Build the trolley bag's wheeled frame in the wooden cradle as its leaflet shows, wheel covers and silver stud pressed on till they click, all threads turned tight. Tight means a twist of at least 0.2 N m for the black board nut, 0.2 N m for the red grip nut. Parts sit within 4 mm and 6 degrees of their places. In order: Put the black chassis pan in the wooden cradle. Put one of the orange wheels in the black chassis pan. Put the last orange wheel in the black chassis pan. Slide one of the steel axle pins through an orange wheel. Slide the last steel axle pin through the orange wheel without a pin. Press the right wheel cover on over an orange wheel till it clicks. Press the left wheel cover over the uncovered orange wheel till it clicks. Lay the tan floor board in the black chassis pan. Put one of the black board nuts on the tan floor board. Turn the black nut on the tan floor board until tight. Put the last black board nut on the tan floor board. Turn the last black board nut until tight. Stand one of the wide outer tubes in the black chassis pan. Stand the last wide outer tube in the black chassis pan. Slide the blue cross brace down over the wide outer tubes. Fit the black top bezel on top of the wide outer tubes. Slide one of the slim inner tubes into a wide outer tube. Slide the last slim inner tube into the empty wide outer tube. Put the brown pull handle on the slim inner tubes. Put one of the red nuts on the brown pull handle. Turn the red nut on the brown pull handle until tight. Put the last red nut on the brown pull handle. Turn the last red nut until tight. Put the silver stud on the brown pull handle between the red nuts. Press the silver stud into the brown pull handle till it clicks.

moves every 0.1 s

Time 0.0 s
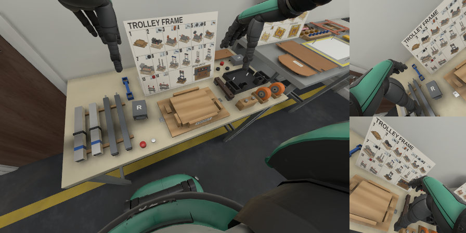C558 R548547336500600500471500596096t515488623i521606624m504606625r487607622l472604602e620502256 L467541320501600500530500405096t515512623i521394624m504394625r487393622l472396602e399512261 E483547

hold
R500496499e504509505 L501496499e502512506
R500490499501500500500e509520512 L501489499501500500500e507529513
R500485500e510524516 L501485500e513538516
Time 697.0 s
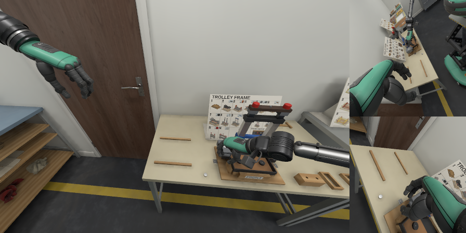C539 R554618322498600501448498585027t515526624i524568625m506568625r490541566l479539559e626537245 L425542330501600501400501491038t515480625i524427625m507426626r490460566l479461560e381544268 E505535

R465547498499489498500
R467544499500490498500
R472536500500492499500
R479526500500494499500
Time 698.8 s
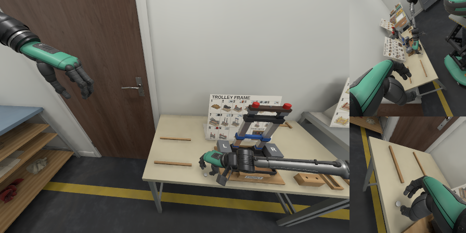C539 R540642322501600500436500577027t515526624i524568625m506568625r490541566l479539559e616547264 L425542330501600501400501491038t515480625i524427625m507426626r490460566l479461560e381544268 E505535

R500524499
R500520499
R500515500500500500500
R501513500
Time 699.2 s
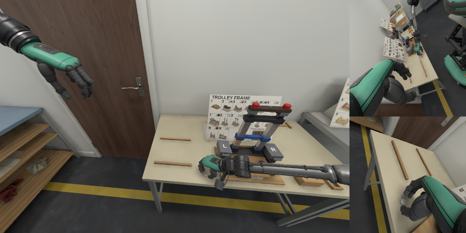C539 R540650322501600500436501577027t515526624i524568625m506568625r490541566l479539559e614552265 L425542330501600501400501491038t515480625i524427625m507426626r490460566l479461560e381544268 E505535

R501512500
R500508500
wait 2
Rt500501500i500499500m500498500
Rt500504500i500496500m500496500
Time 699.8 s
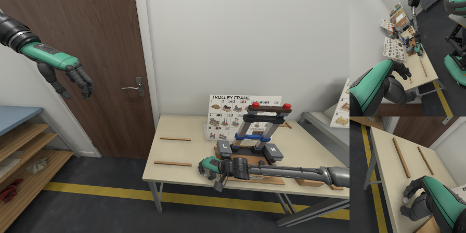C539 R540653322501600500436500577027t515526624i524568625m506567625r490541566l479539559e613554266 L424542330501600501400501491038t515480625i524427625m507426626r490460566l479461560e381544268 E505535

Rm500496500
Rt500504500i500496500m500496500
Rt500503500i500496500m500497500
Rt500503500
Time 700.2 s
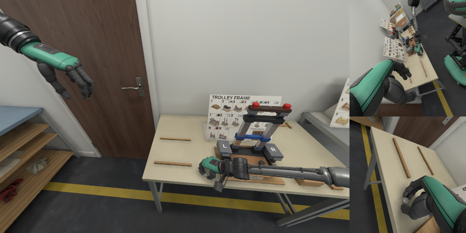C539 R540653322501600500436500577017t515530624i524563625m506562625r490541566l479539559e613554266 L424542330501600501400501491038t515480625i524427625m507426626r490460566l479461560e381544268 E505535

Ri500499500
Rt501510497i499496499m500495498r500500498l500500498
Rt502518494i499492497m499491496r500500497l501500497
Rt501515495m499492497r500500497
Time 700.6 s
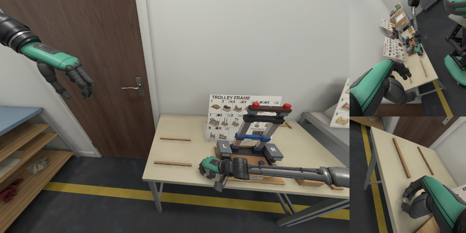C539 R540653322501600500436500577011t516535623i523560625m506560624r490541564l479539558e613554266 L425542330501600501400501491038t515480625i524427625m507426626r490460566l479461560e381544268 E505535

Rt501513496i499493498r500500497l501501497
Rt501512496r500500497
Ri499494498m500494498l500500498
Rt501510497i499495498m500495498r500500497l500500498
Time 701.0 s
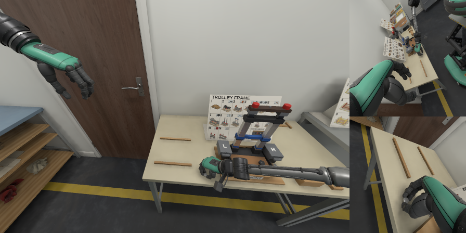C539 R540653322501600500436500577010t515535623i524560625m506559624r490541560l479540555e613554266 L425542330501600501400501491038t515480625i524427625m507426626r490460566l479461560e381544268 E505535

R500499500t501512496i499494498m500494498l500500498
Rt502520493i498490497m500490496r500501498l500501498
Rt502521492i498490496m500490495r500501498
Rt502522492i498488496m500489495l500501499
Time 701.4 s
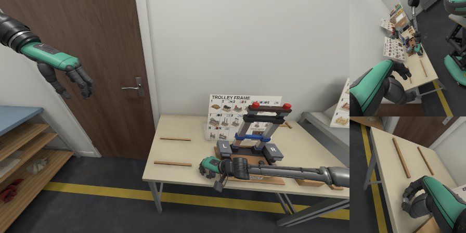C539 R540653322501600500436500577009t515535623i523560625m506559625r490541558l479541552e613554266 L425542330501600501400501491038t515480625i524427625m507426626r490460566l479461560e381544268 E505535

R500499500m499488495r500501499l500501499
R500495500
R500490500r499501499
R500486500
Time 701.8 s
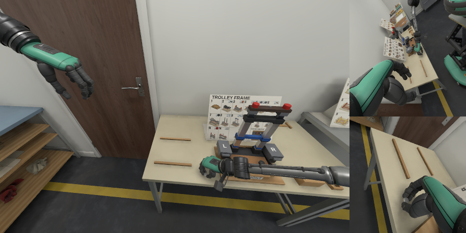C539 R540651322501600500436500577009t516535624i524559625m505559625r490542557l478542551e614553265 L424542330501600501400501491038t515480625i524427625m507426626r490460566l479461560e381544268 E505535

R500484500
R500483499
R500484499
R500490499
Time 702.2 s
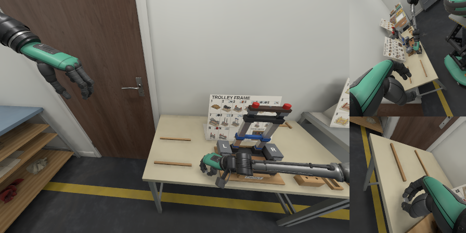C539 R540644322501600500436500577009t516535624i524559625m505559625r490542556l478542551e615549264 L425542330501600501400501491038t515480625i524427625m507426626r490460566l479461560e381544268 E505535

R501496500
hold
Rt501521491r500501499
hold
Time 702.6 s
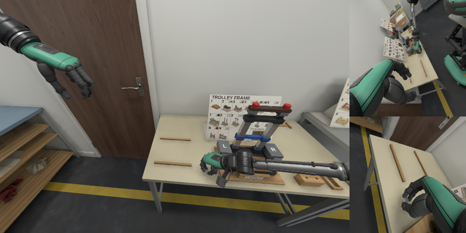C539 R540643322501600500436500577009t515535624i524559625m505559625r490543556l478542551e616548264 L425542330501600501400501491038t515480625i524427625m507426626r490460566l479461560e381544268 E505535

R503493501500501500500
R509481503499504499500
R516468504499507499500e510480488
R522458506499509500500e513475482
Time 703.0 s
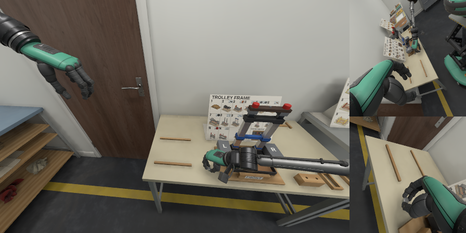C539 R543637323502600499440501580009t515536623i524559625m505559625r490543556l478542551e618544262 L424542330501600501400501491038t515480625i524427625m507426626r490460566l479461560e381544268 E505535

R525453506498510500500
R525451507498510499500
R525451507498510499500
R526451507498510499500t500520492m500488494
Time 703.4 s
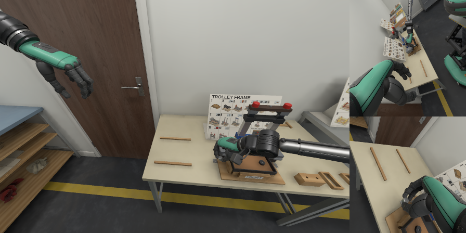C539 R553617325502600498451503587009t515536623i524559625m505559625r490543556l478542551e623536252 L424542330501600501400501491038t515480625i524427625m507426626r490460566l479461560e381544268 E505535

R526451507498510500500
R526451507498510499500e507490480
R526451507498510499500e503489483
R526450508498510499500
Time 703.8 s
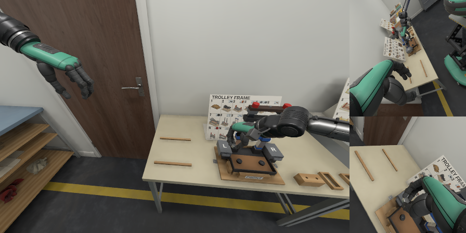C539 R564598328502600495464505593009t515535623i524559625m505559625r490543556l478542551e626532243 L425542330501600501400501491038t515480625i524427625m507426626r490460566l479461560e381544268 E505535

R526451508498510499500
R527451508498511499500
R527451507498511499500
R527451507498510499500
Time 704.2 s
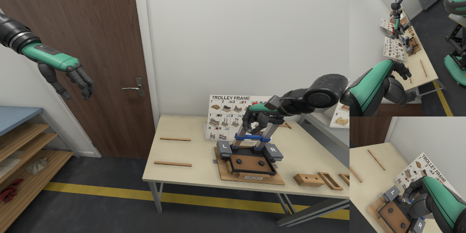C539 R575578331501600493479507597009t515535623i524559625m505559625r490543556l478542551e627530239 L425543330501600501400501491038t515480625i524427625m507426626r490460566l479461560e381544268 E505535

R527452510498510499500
R529455514499511499500
R532463521501512499500e495486509
R534474530504513499500e495488510
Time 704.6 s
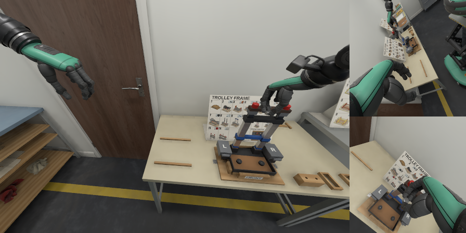C539 R586561336501600492493508599009t515535623i524559625m505559625r490543556l478542551e626526241 L425542330501600501400501491038t515480625i524427625m507426626r490460566l479461560e381544268 E505535

R533486534505512499500e494489513
R529496533505510499500
R521506525505507499500
R512515515504504499500
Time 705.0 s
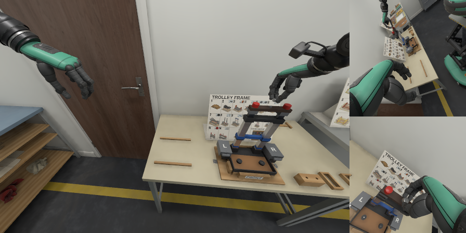C539 R598557349500600498508502600009t515535623i524559625m505559625r490543556l478542551e624522245 L425542330501600501400501491038t515480625i524427625m507426626r490460566l479461560e381544268 E505535

R505516506502502500500
hold
hold
hold
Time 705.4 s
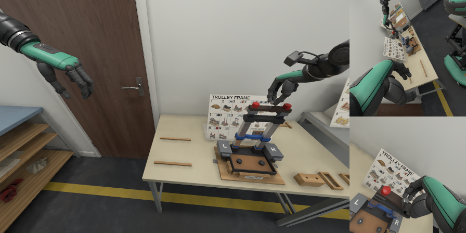C539 R599561350500600499509501600009t515535623i524559625m505559625r490543556l478542551e624524246 L424542330501600501400501491038t515480625i524427625m507426626r490460566l479461560e381544268 E505535

hold
hold
R500503500
R500506500
R500509500
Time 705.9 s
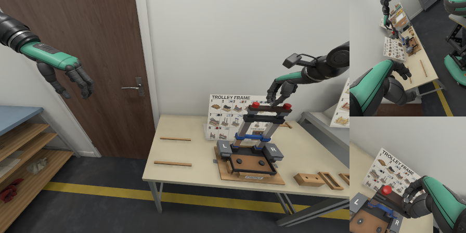C539 R599563350501600499509501600009t515535623i524559625m505559625r490543556l478542551e624524246 L424542330501600501400501491038t515480625i524427625m507426626r490460566l479461560e381544268 E505535

R500509500
hold
R499502500
hold
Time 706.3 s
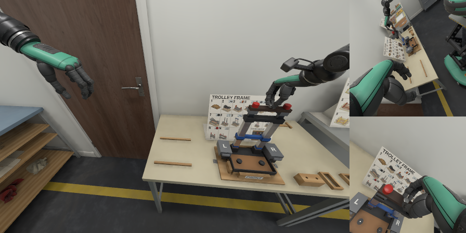C539 R599565350501600499509501600009t515535623i524559625m505559625r490543556l478542551e624525245 L424542330501600501400501491038t515480625i524427625m507426626r490460566l479461560e381544268 E505535

hold
Ri498488495m500487493
Rt501522491i497486495m500486493
Rt501525490i497486494m500485492
R500500499t502525489
